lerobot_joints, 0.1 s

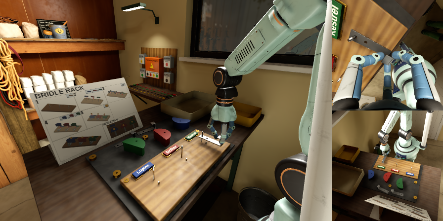R joints 15 -10 133 1 49 150, 262 -78 87, -6 -2 -100, -97 -25 6, 22, tips 0 -17 145, 17 10 146, -18 10 146. Torso joints 132. Base. Camera -48 410 446, 75 -52 -41, -56 -83 0
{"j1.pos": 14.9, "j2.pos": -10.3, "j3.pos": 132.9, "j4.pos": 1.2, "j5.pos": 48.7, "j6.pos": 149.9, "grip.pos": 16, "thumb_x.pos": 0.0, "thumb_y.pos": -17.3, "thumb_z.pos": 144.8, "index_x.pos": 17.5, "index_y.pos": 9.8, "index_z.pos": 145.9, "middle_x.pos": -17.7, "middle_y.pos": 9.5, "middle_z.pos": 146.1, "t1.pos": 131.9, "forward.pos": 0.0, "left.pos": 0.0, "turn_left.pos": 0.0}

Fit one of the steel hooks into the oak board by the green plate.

{"j1.pos": 15.0, "j2.pos": -9.2, "j3.pos": 134.1, "j4.pos": 1.6, "j5.pos": 46.1, "j6.pos": 149.4, "grip.pos": 5, "thumb_x.pos": 0.0, "thumb_y.pos": -14.3, "thumb_z.pos": 143.9, "index_x.pos": 5.7, "index_y.pos": 6.4, "index_z.pos": 140.9, "middle_x.pos": -6.6, "middle_y.pos": 6.3, "middle_z.pos": 141.8, "t1.pos": 131.9, "forward.pos": -0.1, "left.pos": 0.1, "turn_left.pos": 0.0}
